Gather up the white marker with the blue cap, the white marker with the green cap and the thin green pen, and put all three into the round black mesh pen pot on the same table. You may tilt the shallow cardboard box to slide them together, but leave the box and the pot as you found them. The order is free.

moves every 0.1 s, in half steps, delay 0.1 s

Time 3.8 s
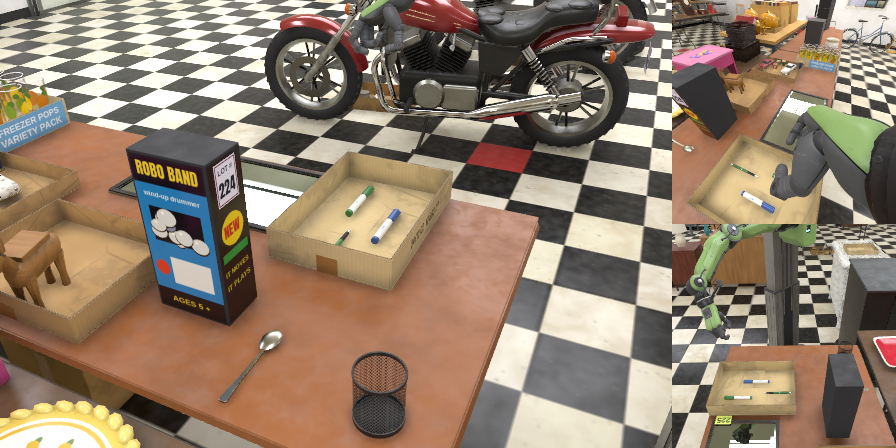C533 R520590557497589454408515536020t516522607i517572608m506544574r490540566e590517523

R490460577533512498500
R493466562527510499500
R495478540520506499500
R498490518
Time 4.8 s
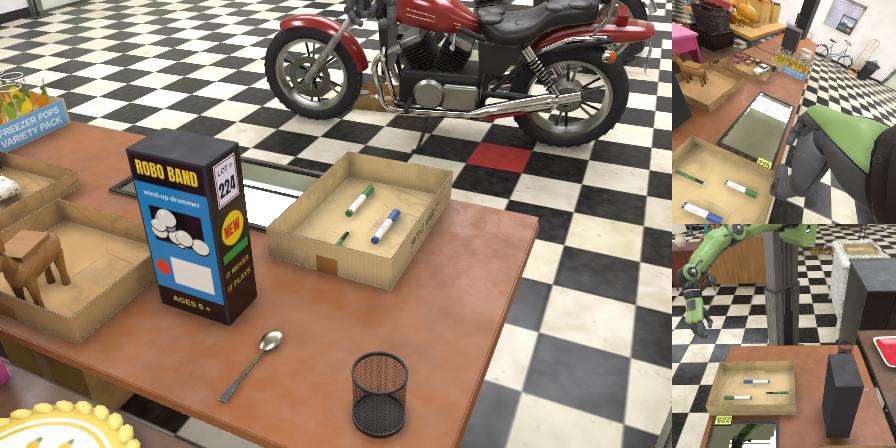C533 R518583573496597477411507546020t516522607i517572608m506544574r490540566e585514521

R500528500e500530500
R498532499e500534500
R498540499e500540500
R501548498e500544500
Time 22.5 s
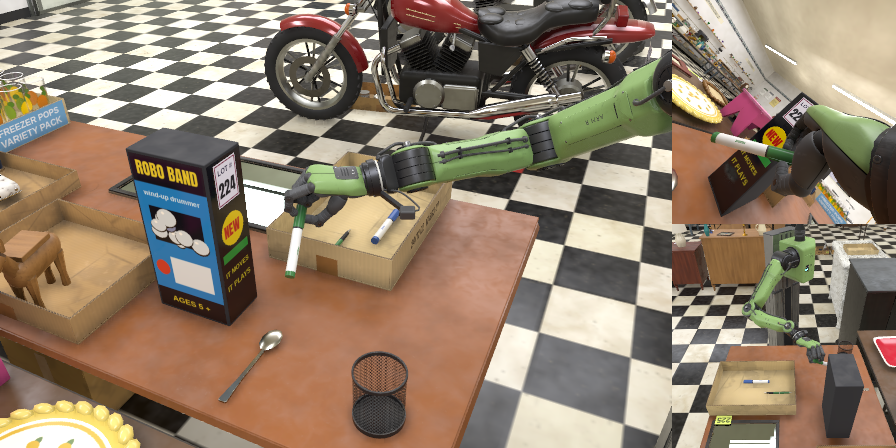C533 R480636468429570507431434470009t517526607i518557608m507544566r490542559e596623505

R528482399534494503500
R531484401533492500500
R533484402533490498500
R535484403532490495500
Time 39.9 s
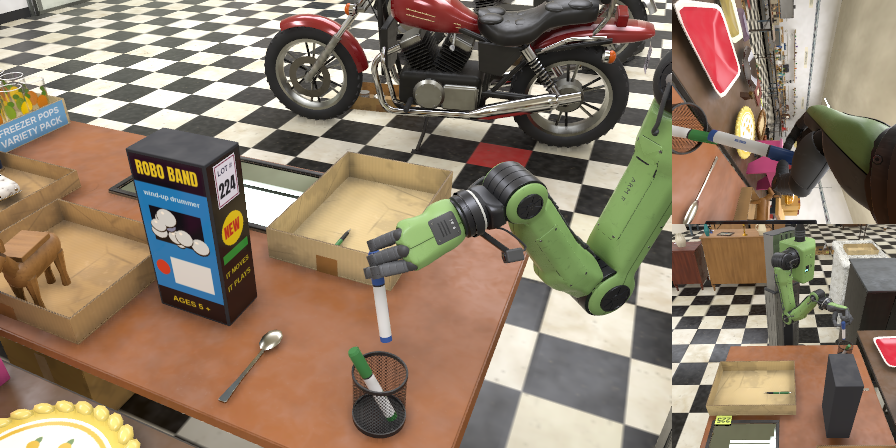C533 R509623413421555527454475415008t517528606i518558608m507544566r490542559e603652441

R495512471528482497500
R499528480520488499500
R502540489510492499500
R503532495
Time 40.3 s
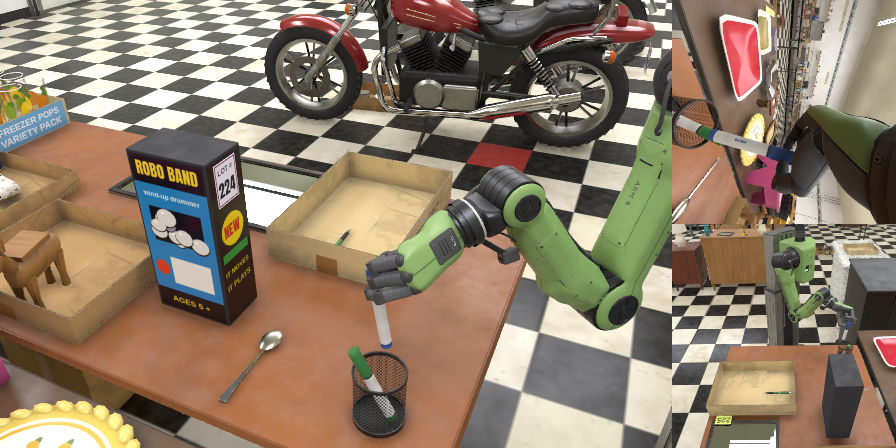C533 R508625408418550529464494407008t517528606i518558608m507544566r490542559e602651432

R501514498501498498500
hold
R500500500500500500500
hold
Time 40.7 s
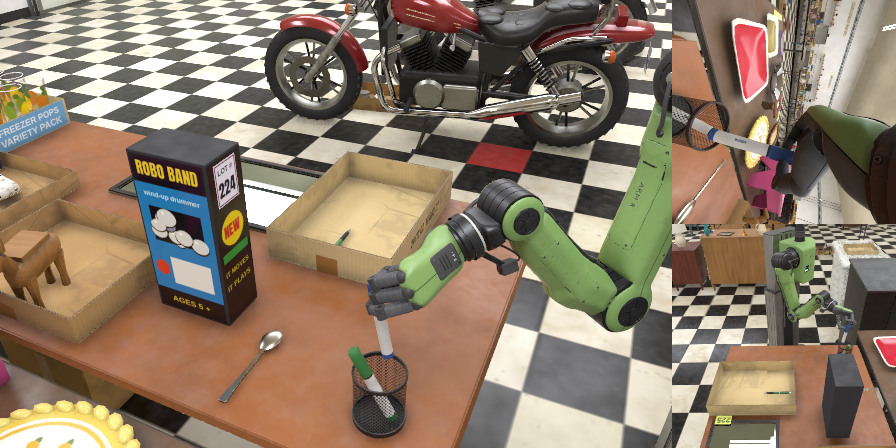C533 R508629407418550529465496406008t517528606i518558608m507544566r490542559e605652432

hold
hold
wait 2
R501498498
hold
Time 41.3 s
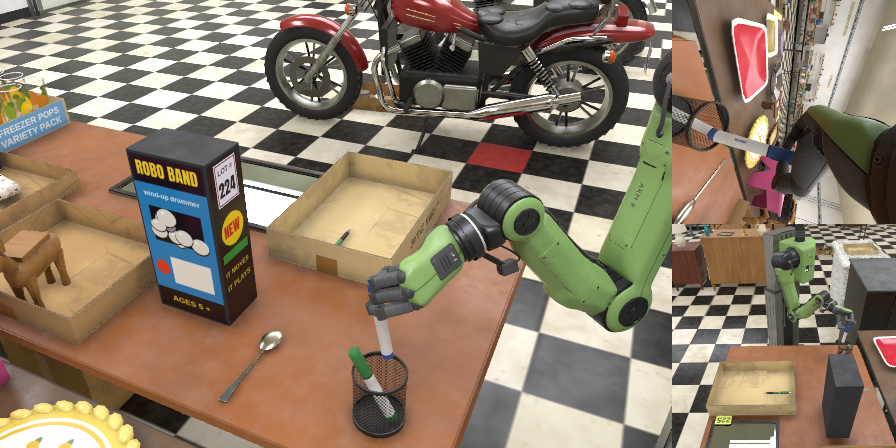C533 R508629407418550529465496407008t517528606i518558608m507544566r490542559e605652432

hold
hold
R496512499503498507500
R494528498504498512500
R499558497
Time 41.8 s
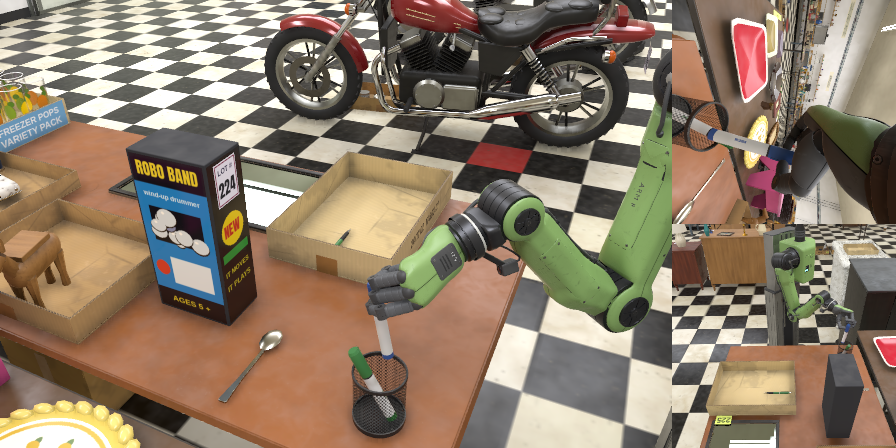C533 R508630407417549529465496406008t517528606i518558608m507544566r490542559e606652432

R507580500
R510586499
R507576500500500500500
R506560499500500500500
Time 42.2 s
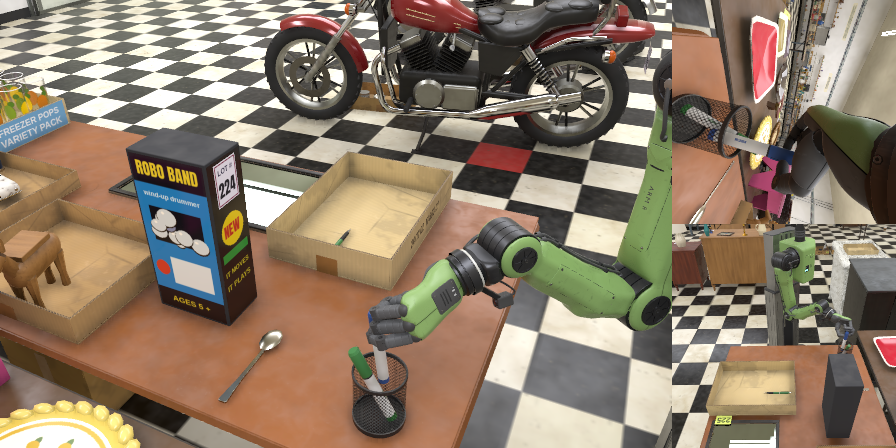C533 R509644407416545529465496406008t517528606i518558608m507544566r490542559e617654435

R504548501i501497499
R504536501500500500500
R503526499i500498499
R503514499t500501500i500499500
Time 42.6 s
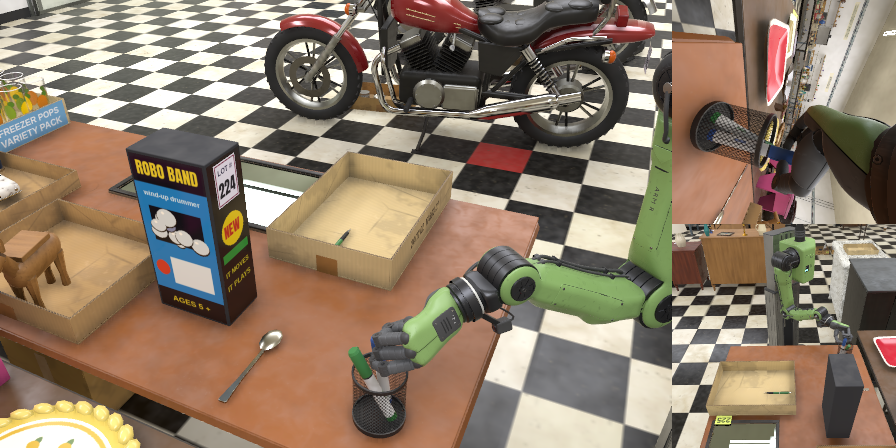C533 R510654407416545530465496406008t517528606i519558608m507544566r490542559e622654437

R501504498t500499500i500501500
Rt500497500i500502499
Rt499496500i499503499
Rt499495501i499504499
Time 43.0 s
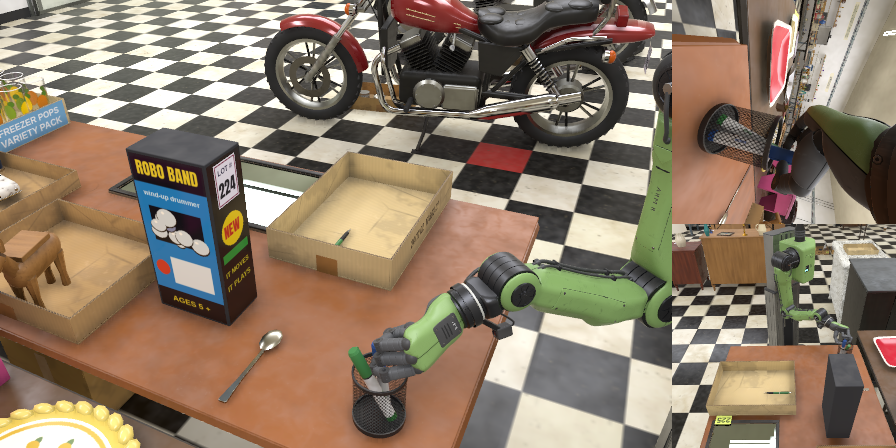C533 R510656407416545530465496406010t517527607i518560608m507544566r490542559e623654437

Rt500497500i499508500m500500503r500499503
R500500500t500501499m500499505r500499505
Rt501503499m500500506r500499505
Rm500500505r500499504
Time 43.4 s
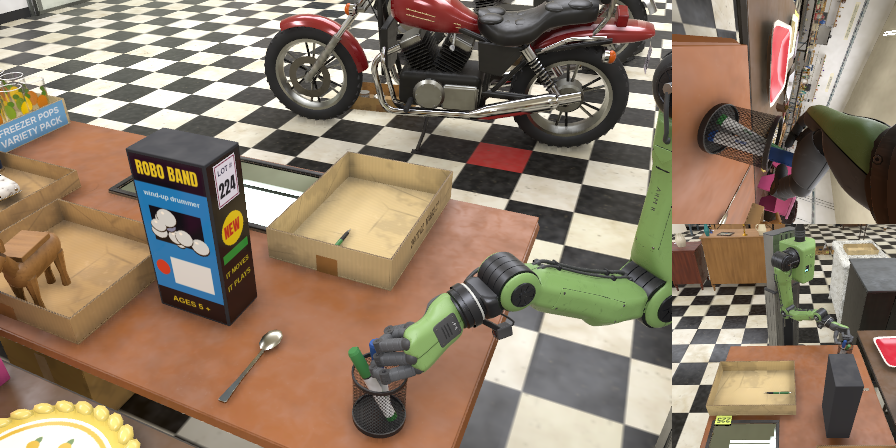C533 R510656407416545530465496406018t516522607i517567608m507544569r490541562e623654437

hold
hold
R508488498497500493500r500500501
R515474495496500488500
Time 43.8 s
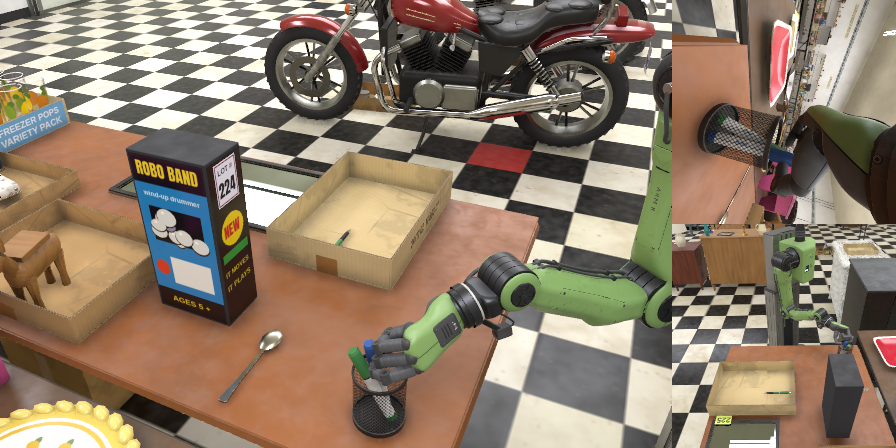C533 R510656407416545530465496406016t517525606i517569608m507544574r490540565e623654437

R522460495497500483500
R524454499495502482500
R520454513485508486500t500502499i500497499r500500499
R512460525477516492500t500501500i499500500r501500500
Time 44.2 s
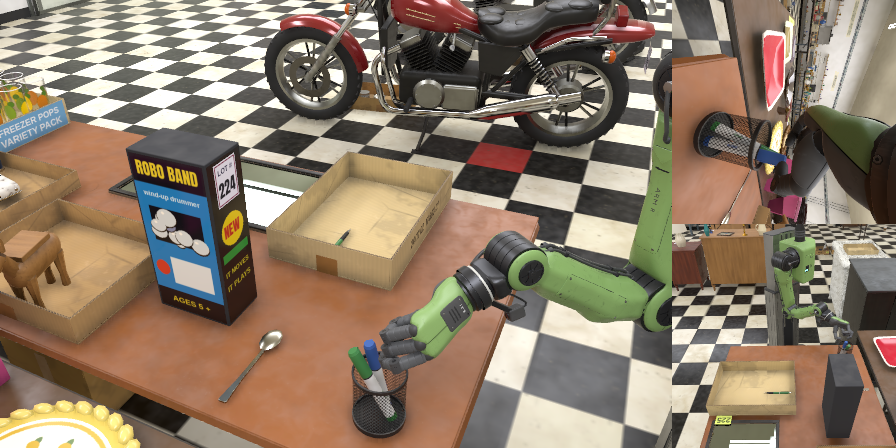C533 R514650406421554528464497407016t517525606i517569608m507544574r490540566e621654434

R501474532471518500500t500502500i500498500r500500499
R491486532470520506500t500499501i500500501r500500501
R483496537467520510500t500502500i500498500r499500500
R478500545466518509500t500500501i500500501
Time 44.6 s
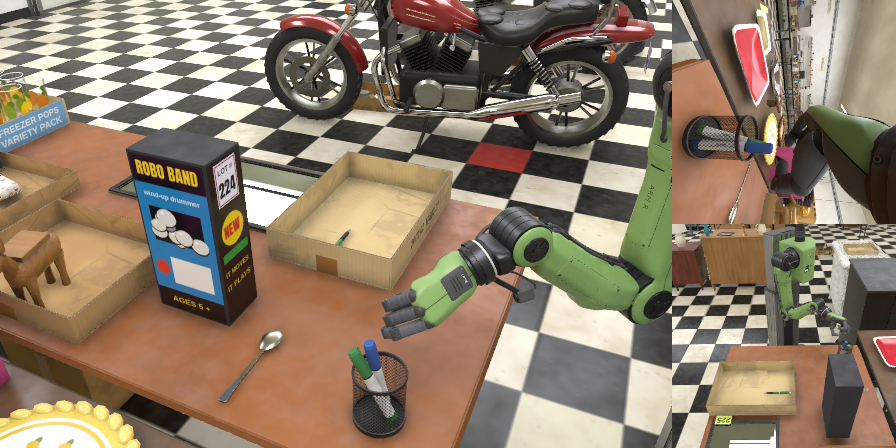C533 R515644411425561527453481414014t517527606i517567608m507544574r490540566e619655441

R475504553464516507500i500500499
R470504557463514505500t500499500i500501500
R468506560463512505500
R465506561463508502500
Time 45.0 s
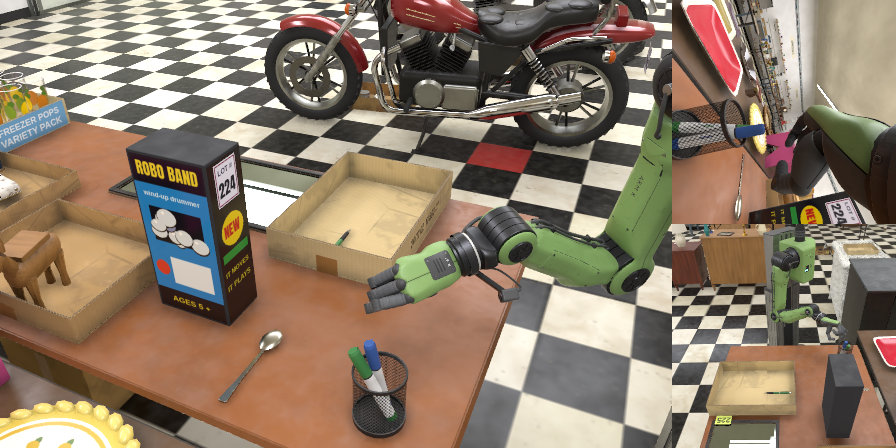C533 R510644421425563520445458428013t517527607i517567607m507544574r489540566e618653460

R466508564463506502500
R464508565462504499500
R466508566463502495500
R465506568462502492500
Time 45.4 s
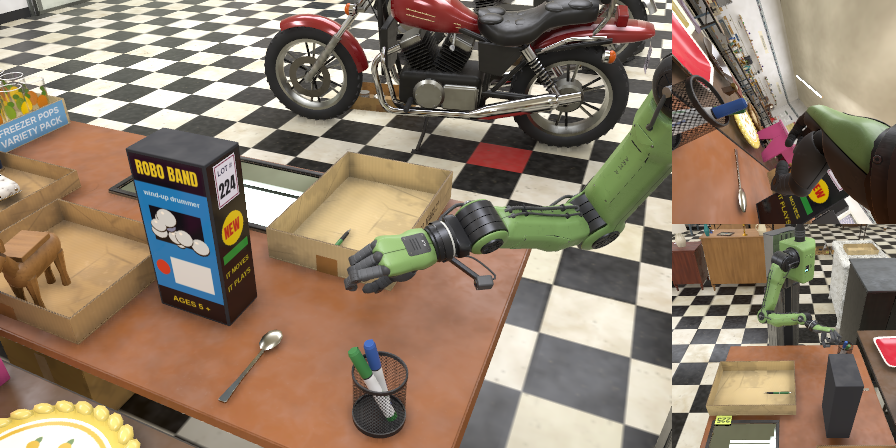C533 R503646433425566506443441443014t517526606i517567608m507544574r489540566e613645483

R467506569462502489500
R468506570463502488500
R473506573462502485500
R475504575463502483500
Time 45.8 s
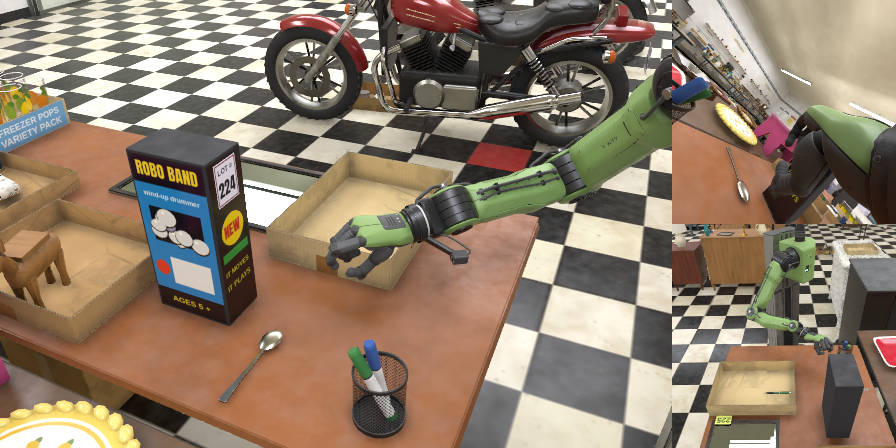C533 R497648447430571489438432461014t517526606i517567608m507544574r489540566e608632501

R481504576464504481500
R483504577465504480500
R488502581468506479500
R492502581470506476500e486432539
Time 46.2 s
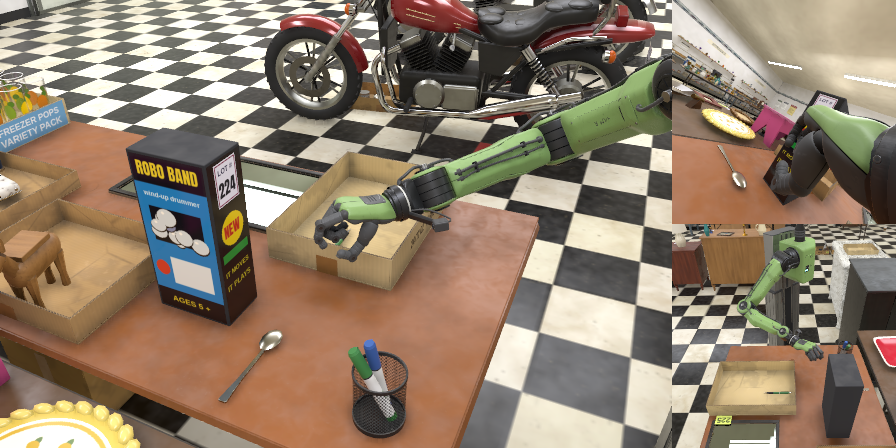C533 R493649462439574471428433479014t517526606i517567608m507544574r489540566e605618512

R496500583472506474500
R499502585471508471500
R501498587474510471500
R505498587476510470500
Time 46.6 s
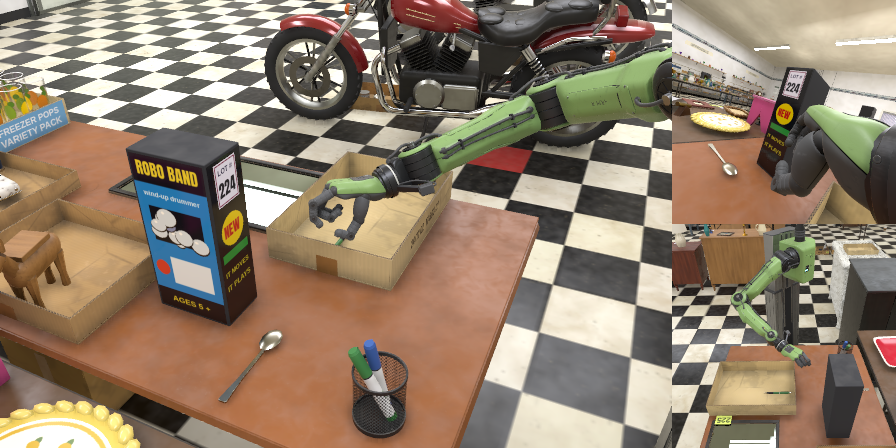C533 R493649479452577458417445495014t517526606i517567608m507544574r489540566e602603520

R510496588478510469500
R512496587480512468500
R513494585483512465500
R515492584485512464500
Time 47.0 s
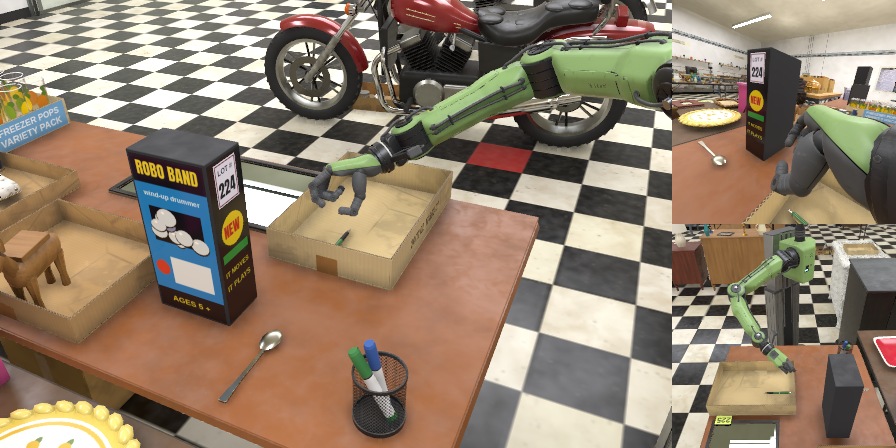C533 R495649497465578448407465509014t517526606i517567608m507544574r489540566e599589524

R516492582487514465500
R518492579490514465500
R518492574491516466500
R517490569493516467500
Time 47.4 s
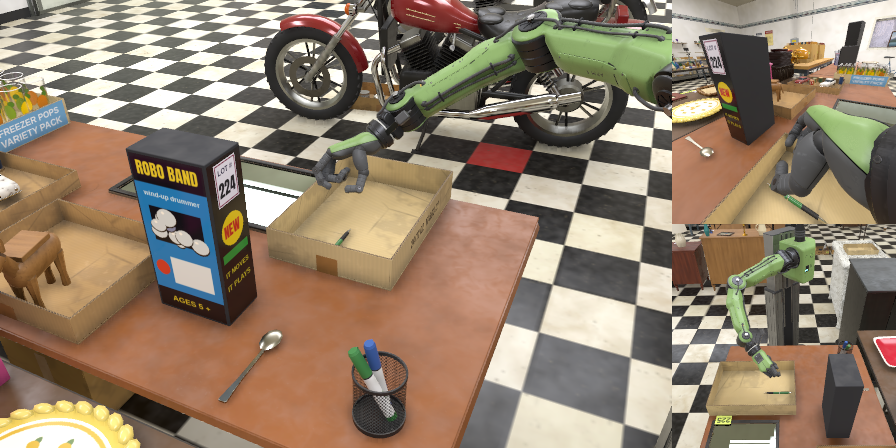C533 R499648514480580443403490520014t517526606i517567608m507544574r489540566e593576524

R515490558495514471500
R512492544496512476500
R506496523
hold
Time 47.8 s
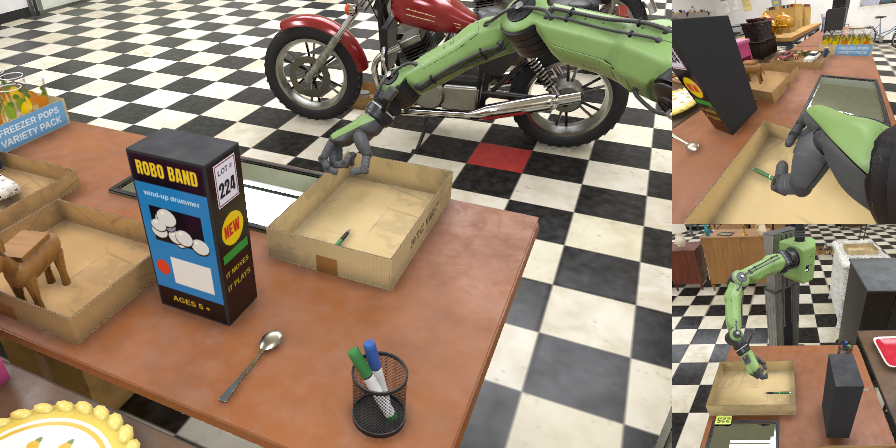C533 R502646526491580441405511530014t517526606i517567608m507544574r489540566e587569522

hold
hold
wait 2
R501498503
hold
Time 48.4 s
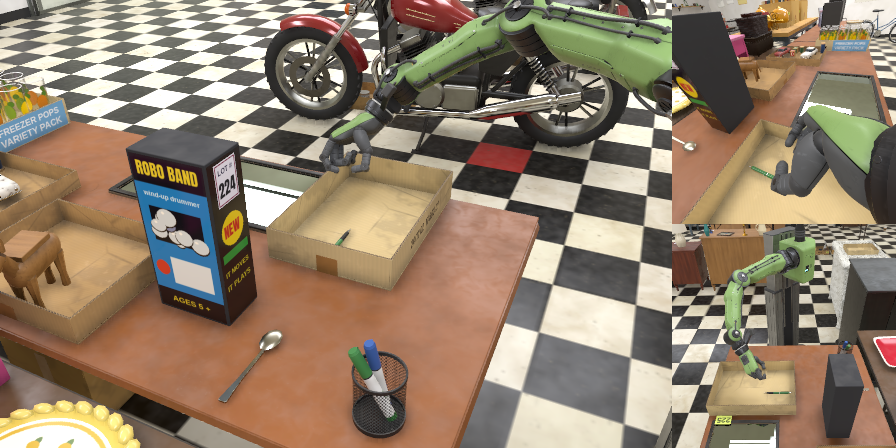C533 R502646527492580441406513531014t517526606i517567608m507544574r489540566e586569521

hold
hold
R501502498
R501510498e498508499
R500522500e498522499
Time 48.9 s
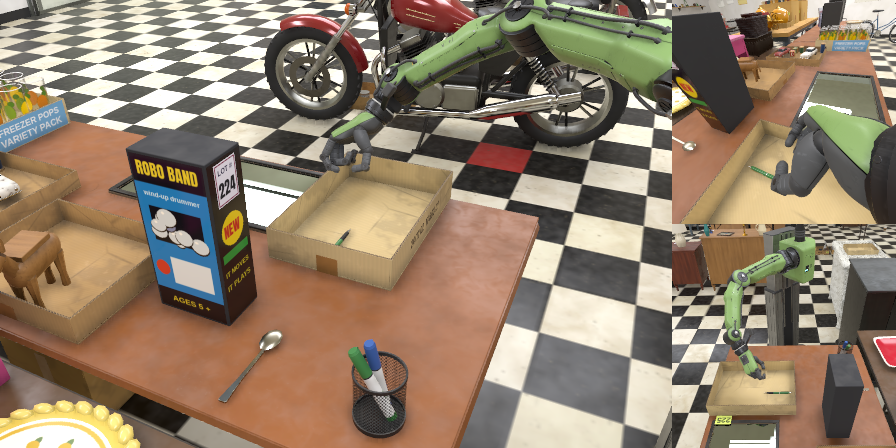C533 R503646527492580441406513531014t517526606i517567608m507544574r489540566e586569521

R500538500e498536499
R497552501e500544500
R498558499e502548501
R499558502500500500500e502548501
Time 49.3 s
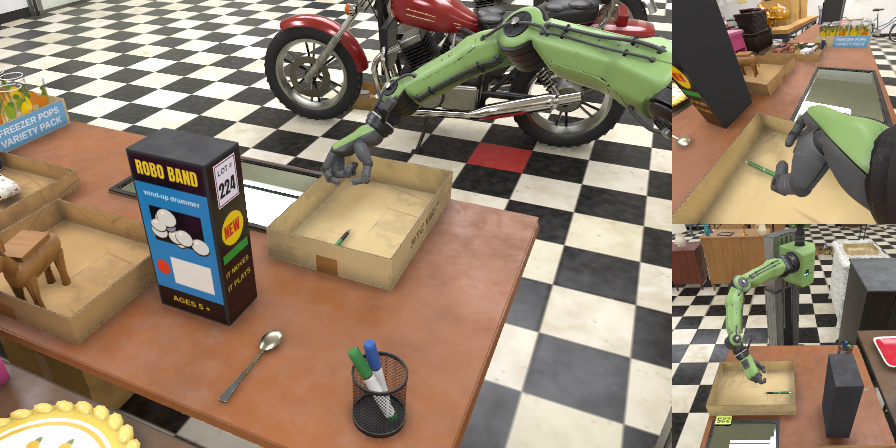C533 R503654527491581441406513531014t517526606i517567608m507544574r489540566e586576521

R499552502e500546500
R497548501e500546500
R497546501e498546499
R497542501e498544499
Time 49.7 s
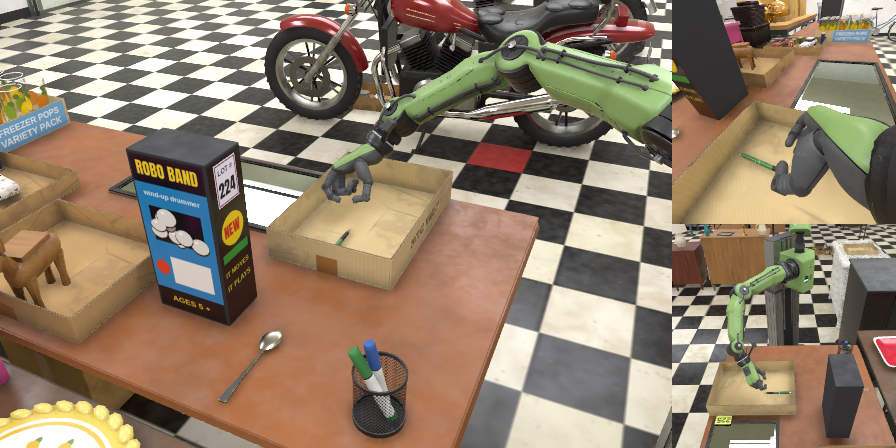C533 R503665527491581442406512532014t517526606i517567608m507544574r489540566e587586522

R497534501e497540498
hold
R500504500
hold
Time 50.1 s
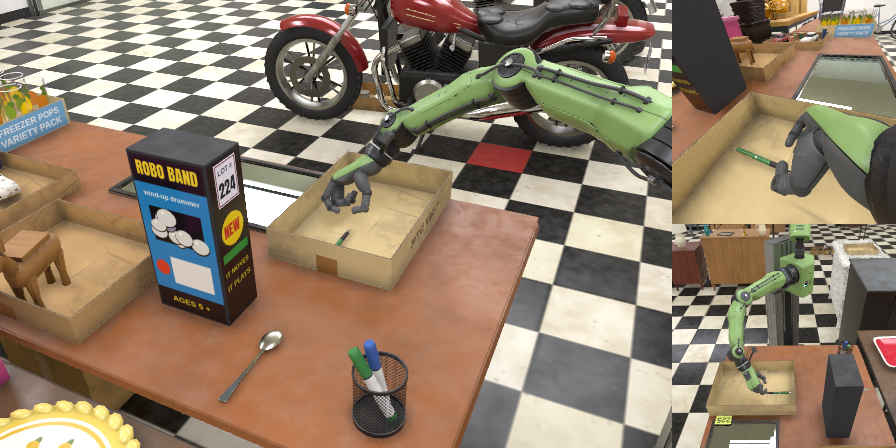C533 R502671527492580441406513531014t517526606i517567608m507544574r489540566e586594521

hold
hold
R497520493504504501500
R496536488509510504500
